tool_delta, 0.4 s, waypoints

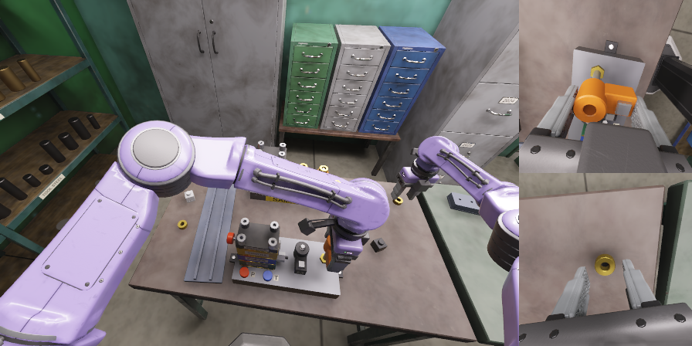R 510 627 458, 1 100 0, 100 -1 -3, 46. L 180 527 215, 0 100 0, -13 0 -99, 73. Base. Camera 670, 0 74 67, 100 0 0

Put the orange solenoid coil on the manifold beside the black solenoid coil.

R500500500 L501500515500500501490 B500500500
